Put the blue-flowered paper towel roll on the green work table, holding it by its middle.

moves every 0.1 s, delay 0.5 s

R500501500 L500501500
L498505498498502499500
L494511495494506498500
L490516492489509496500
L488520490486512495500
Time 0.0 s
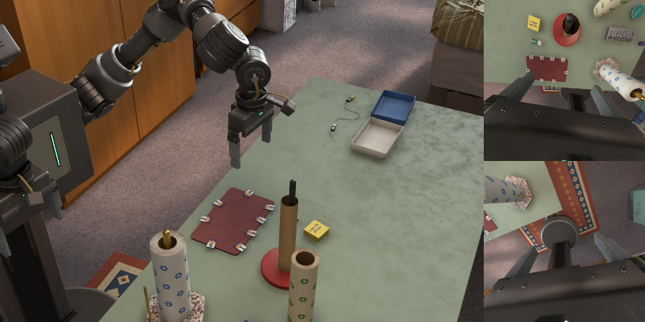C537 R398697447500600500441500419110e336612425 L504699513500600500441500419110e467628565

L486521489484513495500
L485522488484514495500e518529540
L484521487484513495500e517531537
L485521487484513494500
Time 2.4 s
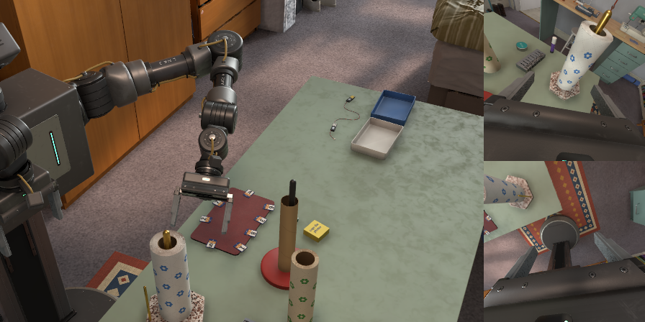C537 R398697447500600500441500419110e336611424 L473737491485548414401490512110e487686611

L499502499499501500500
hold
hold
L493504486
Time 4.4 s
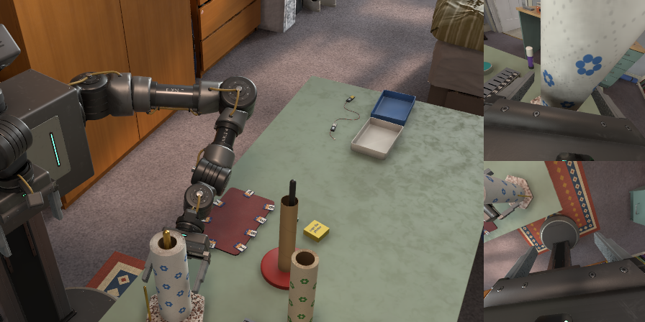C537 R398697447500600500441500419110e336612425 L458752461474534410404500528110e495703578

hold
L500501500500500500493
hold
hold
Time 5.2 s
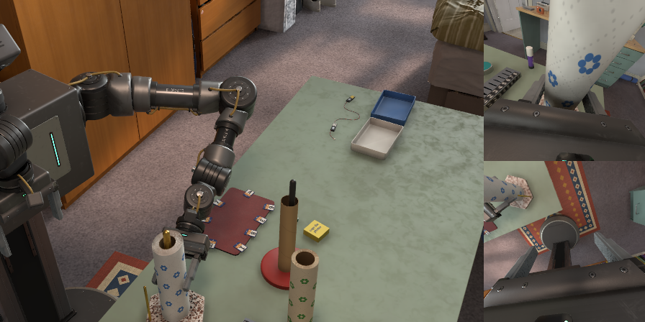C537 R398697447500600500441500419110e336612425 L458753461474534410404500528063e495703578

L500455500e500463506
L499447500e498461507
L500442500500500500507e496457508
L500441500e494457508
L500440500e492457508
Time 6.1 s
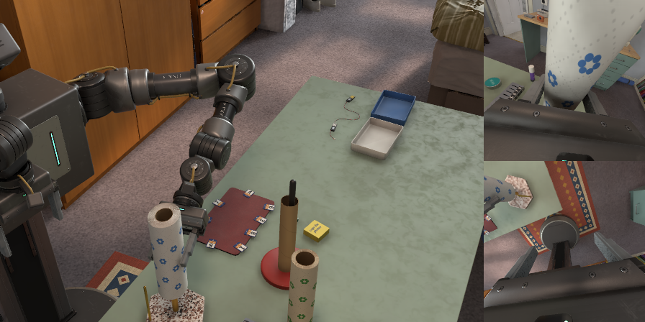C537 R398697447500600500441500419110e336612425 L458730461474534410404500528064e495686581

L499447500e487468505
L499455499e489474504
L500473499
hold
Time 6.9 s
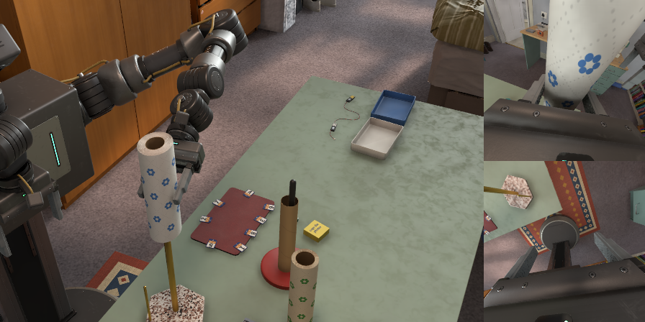C537 R398697447500600500441500419110e336612425 L458687461474534410404500528063e487659586

hold
L499502500
hold
hold
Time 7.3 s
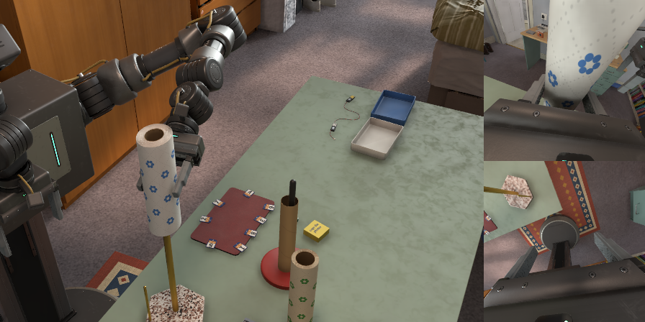C537 R399697447500600500441500419110e336612425 L458683461474534410404500528063e486657586

hold
L503501515
L506502531
L509504548
L510507555e488518556
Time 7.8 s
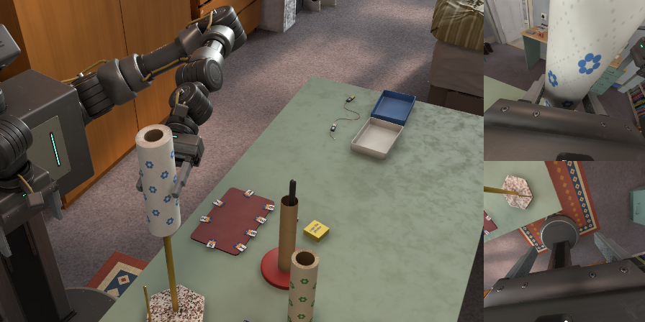C537 R398697447500600500441500419110e336612425 L457683461474534410404500528063e487657586

L510514556e486523557
L510523552e485528553
L508535544e487533545
L507545537e488535537
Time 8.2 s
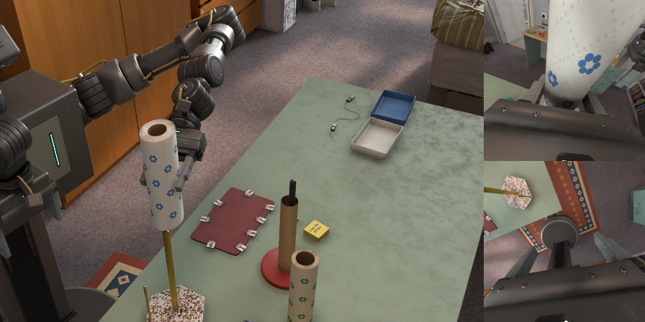C537 R398697446500600500441500419110e336612425 L459683466474534410404500527063e486659592

L505551527e491532526
L504555520e493527519
L502558513
L502559509
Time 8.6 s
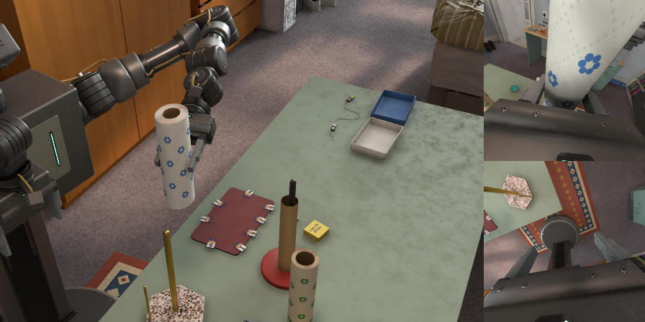C537 R398697447500600500441500419110e336611425 L463689489474534409404500527063e482668613

L501560506
L501560505
L501560504
L501559502
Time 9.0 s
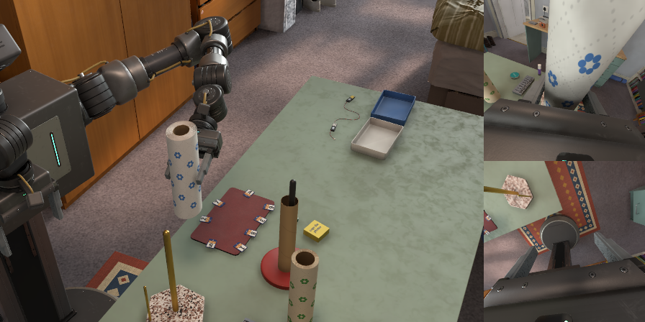C537 R398697447500600500441500419110e336612425 L465708499474534410404500528063e478681625

L500554501
L499546500
L500535501
L499526500
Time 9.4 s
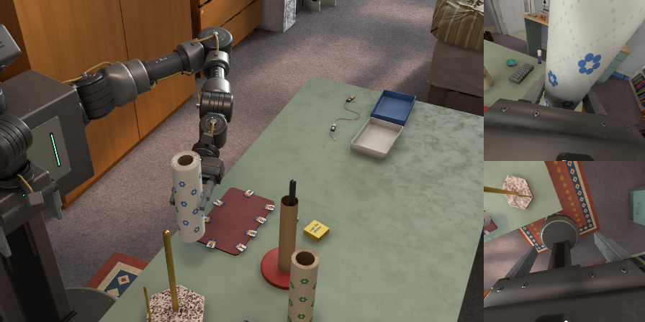C537 R398697447500600500441500419110e336612425 L466731501474534410404500528063e479690626

L500515500
L500506500
hold
hold
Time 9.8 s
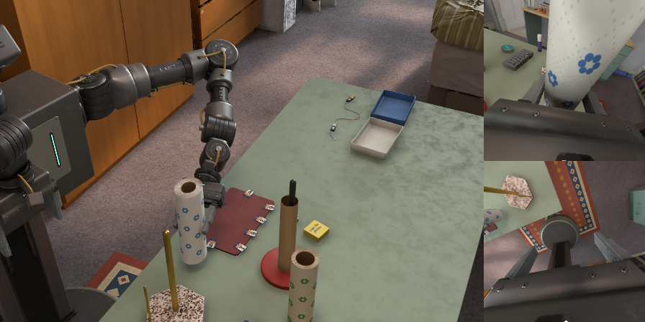C537 R398697447500600500441500419110e336612425 L466750502474534410404500528063e482698622

hold
hold
L500503500
L500506500
L499507500
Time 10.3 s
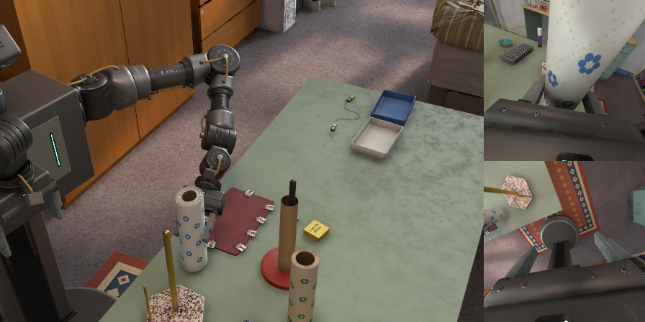C537 R398697447500600500441500419110e336612425 L466755502474534410404500528063e483701620

L499507500
L500507500
L500508500
L500501500
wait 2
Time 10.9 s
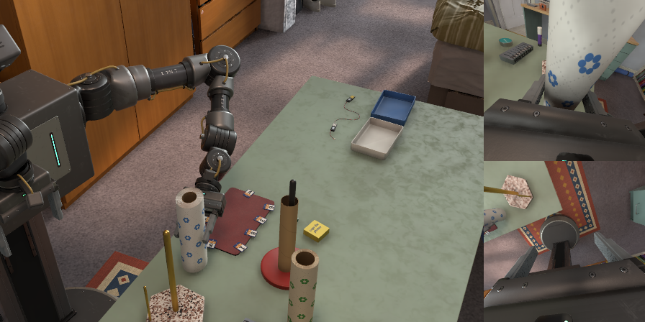C537 R398697447500600500441500419110e336612425 L466757502474534410404500528063e483701620

hold
hold
hold
L500501500500500500540
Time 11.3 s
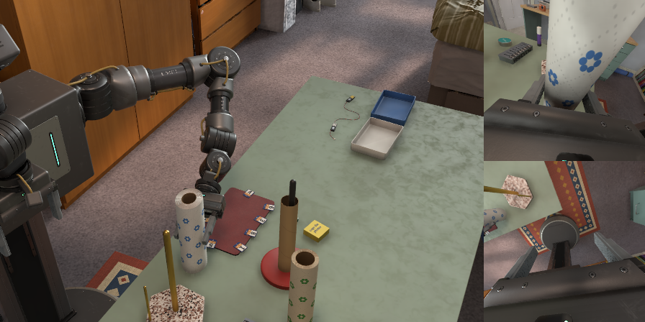C537 R398697447500600500441500419110e336612425 L466757502474533409404500528063e483702619

L500501500500500500540
L500501500500500500540
L500501500500500500535
hold
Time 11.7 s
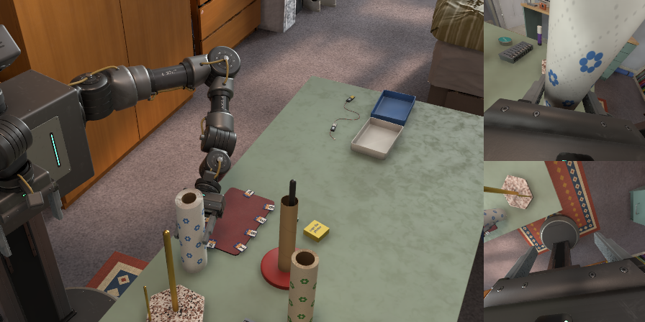C537 R398697447500600500441500419110e336612425 L466757502474534410404500528063e483702620

hold
hold
hold
L501498506
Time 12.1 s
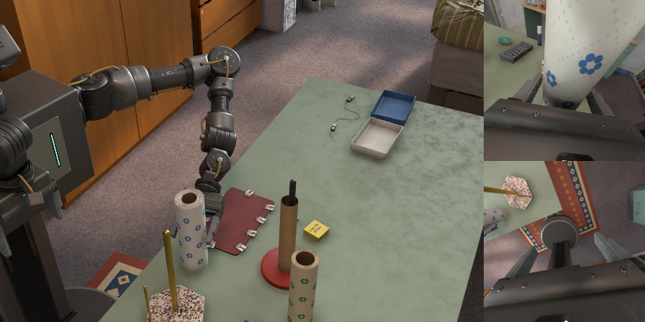C537 R398697447500600500441500419110e336612425 L466757502474534410404500528082e483702620

L504494517
L508489531
L511485543
L512484546
L511486542
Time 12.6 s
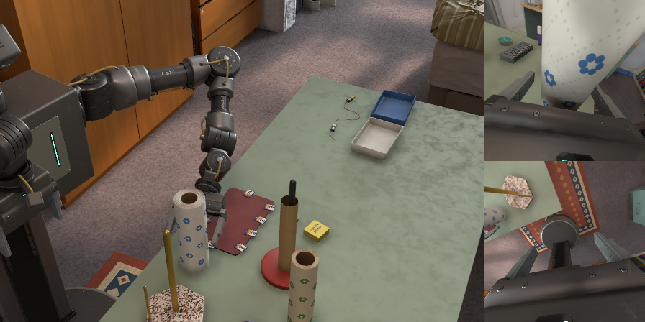C537 R398697447500600500441500419110e336612425 L466757502474534410404500528110e483702620

L509490531
L505495516
hold
hold
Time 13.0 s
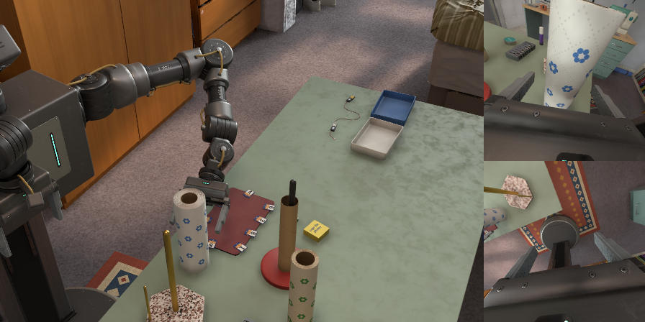C537 R398697447500600500441500419110e336612425 L469753512474534410404500527110e476700630

hold
hold
hold
hold
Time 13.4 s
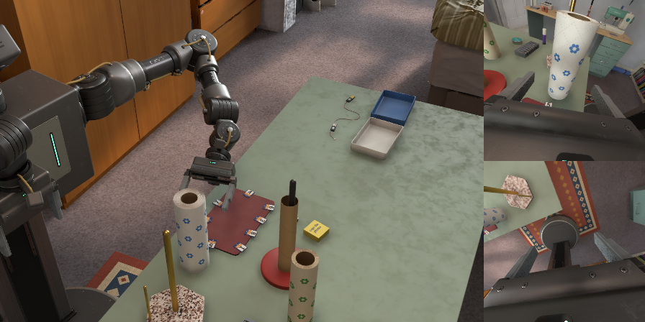C537 R398697447500600500441500419110e336612425 L472749524474534410404500527110e465699642

L500501500
hold
hold
hold
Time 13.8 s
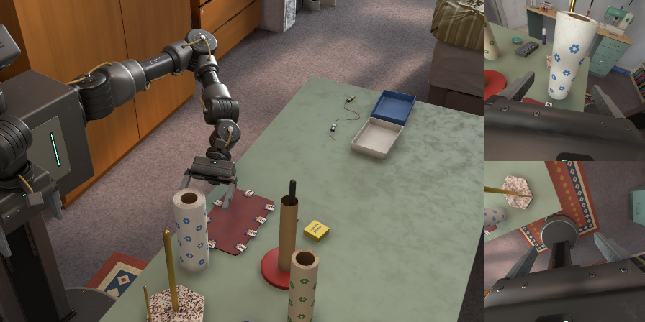C537 R398697447500600500441500419110e336612425 L472749524474534410404500528110e465699642

hold
hold
hold
hold
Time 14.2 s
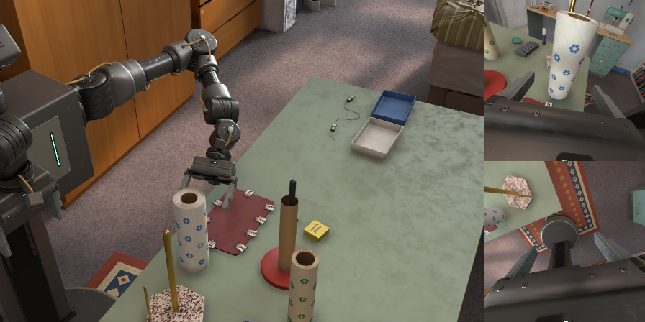C537 R398697447500600500441500419110e336612425 L472749524474534410404500528110e465699642

hold
hold
hold
hold
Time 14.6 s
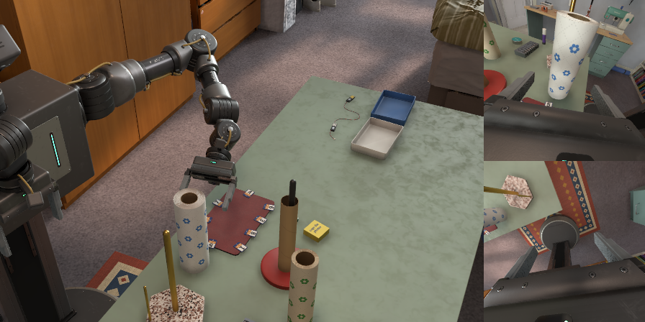C537 R398697447500600500441500419110e336612425 L472749524474534410404500528110e465699642

done
